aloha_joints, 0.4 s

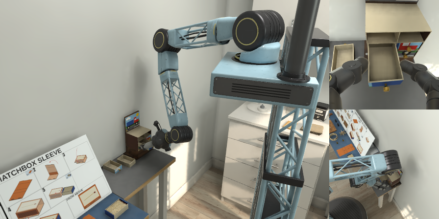R joints 31 97 13 118 0 -92 73, 548 -143 889, 76 -36 -53, -41 -91 3, 51, tips 0 -38 176, 30 100 173, 0 36 178, -30 99 174. Torso joints 893. Camera 35 1046 1653, 31 -86 -40, -94 -34 1
[0.549, 1.700, 0.229, 2.061, 0.006, -1.614, 1.268, 0.33, 0.000, -0.038, 0.176, 0.030, 0.100, 0.173, 0.000, 0.036, 0.178, -0.030, 0.099, 0.174, 0.893]

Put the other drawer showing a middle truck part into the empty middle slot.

[0.549, 1.675, 0.242, 2.025, 0.017, -1.554, 1.258, 0.24, 0.000, -0.037, 0.176, 0.030, 0.101, 0.173, 0.000, 0.034, 0.178, -0.030, 0.099, 0.173, 0.893]
